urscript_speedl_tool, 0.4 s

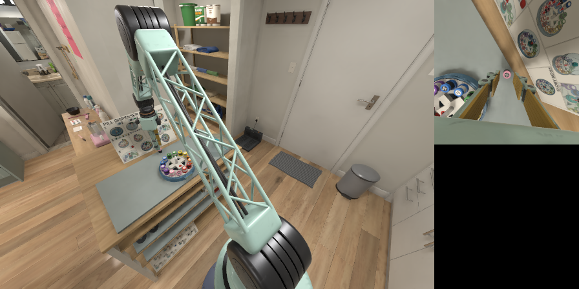R -423 661 799, -1 100 0, -13 0 99, 42. Base. Camera 746, 0 64 77, 100 0 0

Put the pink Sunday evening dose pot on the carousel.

speedl(in_tool([-0.001, 0.002, 0.063, 0.00, 0.00, 0.00]), a=5)
rq_move(194)
set_base([0.000, 0.000, 0.000])
